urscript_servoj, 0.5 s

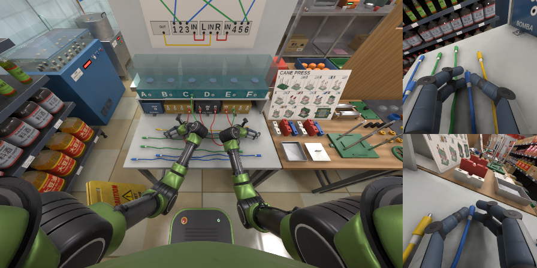R joints -11 6 100 -47 -68 140, 577 -331 835, 11 -93 -34, -89 -24 38, 8, tips 0 -9 145, 12 20 147, -12 12 145. L joints -26 16 89 -53 -82 155, 581 204 836, 1 91 -41, 91 -18 -36, 7, tips 0 8 144, 12 -20 146, -12 -13 145. Torso joints 508. Base. Head 0 55. Camera 104 0 1503, 57 0 -82, 0 -100 0
servoj([-0.1977, 0.1061, 1.7421, -0.8197, -1.1859, 2.4359]) # right
rq_move(239) # right
set_thumb([0.000, -0.009, 0.145]) # right
set_index([0.012, 0.020, 0.147]) # right
set_middle([-0.012, 0.012, 0.145]) # right
servoj([-0.4492, 0.2786, 1.5556, -0.9207, -1.4369, 2.7087]) # left
rq_move(241) # left
set_thumb([0.000, 0.008, 0.144]) # left
set_index([0.012, -0.020, 0.146]) # left
set_middle([-0.012, -0.013, 0.145]) # left
set_torso([0.508])
set_base([0.000, 0.000, 0.0000])
set_head([-0.0017, 0.9584])

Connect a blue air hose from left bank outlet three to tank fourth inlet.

servoj([-0.2175, 0.0323, 1.9574, -0.7934, -1.3002, 2.3455]) # right
rq_move(255) # right
set_thumb([0.000, 0.002, 0.140]) # right
set_middle([-0.012, -0.009, 0.135]) # right
servoj([-0.4867, 0.2051, 1.7818, -0.9197, -1.5550, 2.6016]) # left
rq_move(255) # left
set_thumb([0.000, -0.003, 0.139]) # left
set_middle([-0.012, 0.007, 0.136]) # left
